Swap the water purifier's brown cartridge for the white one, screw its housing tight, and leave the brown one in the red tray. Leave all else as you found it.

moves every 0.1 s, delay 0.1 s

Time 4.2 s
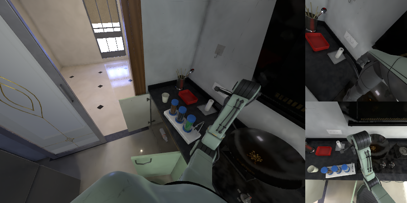C544 R617621354500600500575500567115t519487648i527625649m505626650r484626645e565634293

B512501549
B510501542
B507501532
B504501519
hold
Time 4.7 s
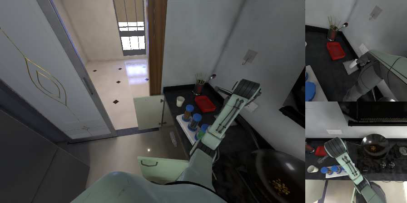C544 R617621354500600500575500567115t519487648i527625649m505626650r484626645e565634293

R501499498
hold
hold
hold
hold
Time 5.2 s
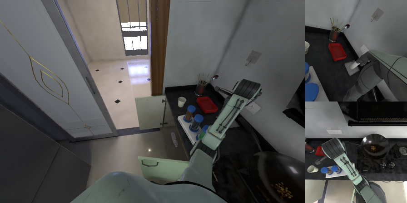C544 R617621354500600500575500567115t519487648i527625649m505626650r484626645e565634293

Ri501500500r500494501
Ri502500500m501500500r500468498
Ri503500500m502500500r501430472
Rm503500500r503433442
Rr507465443
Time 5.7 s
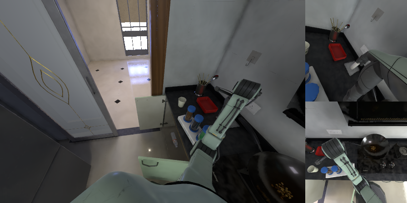C544 R617621354500600500575500567115t519487648i529625649m506626650r480584640e565634293

Rr502494468
Rr499498490
Rr500499495
R498500501500501500500t500503501i500495501m500497500
R494502503501503499500t500506501i500491501m500494500
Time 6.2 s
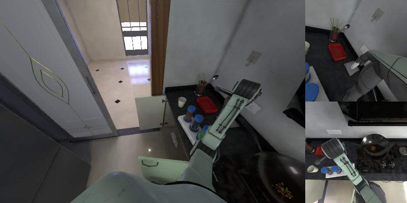C544 R617621354500600500575500567115t519487647i530625649m508626650r487548582e565634293

R488503507502505497500t500509501i500489500m500491500
R480504513502508497500t500510500i500490500m500490500
R473504519502512497500t500510500i500491500m500489500
R467505523501515498500t500510500i500495500m500489500
R462506526500517498500t500505500i500496500m500495500
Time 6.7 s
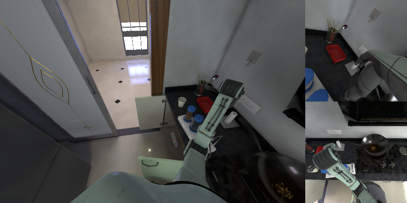C544 R610623359504600503581495558095t520499649i530611650m508614650r487548580e556637297

R461508527500518499500t500505500i500496500m500495500
R461510527500518499500t500504500i500496500m500496500
R463513526500517499500t500502500i501500500m500499500
R466517523500515499500t500510500i500496500m500495500r500500498
R472519518500511500500t500501500i500499500m500499500r500500499
